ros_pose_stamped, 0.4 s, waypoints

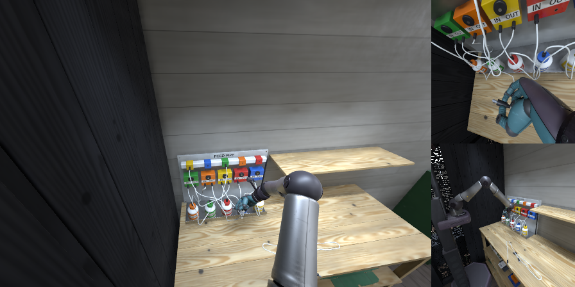R 568 -47 271, -40 78 -49, 77 -1 -64, 1, tips 18 35 106, 18 57 108, 7 45 63, -10 43 56, -22 42 51. Base. Camera 34 140 1012, 87 -11 -47, -13 -99 0
pose: {position: {x: 0.5678, y: -0.0470, z: 0.2714}, orientation: {x: -0.707, y: -0.495, z: -0.069, w: 0.500}}
gripper: {position: 0.0010}
thumb: {thumb_x: 0.0179, thumb_y: 0.0346, thumb_z: 0.1059}
index: {index_x: 0.0185, index_y: 0.0566, index_z: 0.1079}
middle: {middle_x: 0.0068, middle_y: 0.0447, middle_z: 0.0630}
ring: {ring_x: -0.0100, ring_y: 0.0434, ring_z: 0.0558}
little: {little_x: -0.0219, little_y: 0.0419, little_z: 0.0509}
base: {forward: 0.0000, left: 0.0000, turn_left: 0.000}

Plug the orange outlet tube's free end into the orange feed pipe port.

pose: {position: {x: 0.6213, y: -0.0861, z: 0.3193}, orientation: {x: -0.818, y: -0.302, z: -0.172, w: 0.459}}
gripper: {position: 0.0000}
thumb: {thumb_x: 0.0205, thumb_y: 0.0549, thumb_z: 0.0932}
index: {index_x: 0.0235, index_y: 0.0366, index_z: 0.0935}
middle: {middle_x: 0.0068, middle_y: 0.0443, middle_z: 0.0632}
ring: {ring_x: -0.0101, ring_y: 0.0436, ring_z: 0.0556}
little: {little_x: -0.0215, little_y: 0.0419, little_z: 0.0509}
base: {forward: 0.0001, left: -0.0001, turn_left: 0.000}
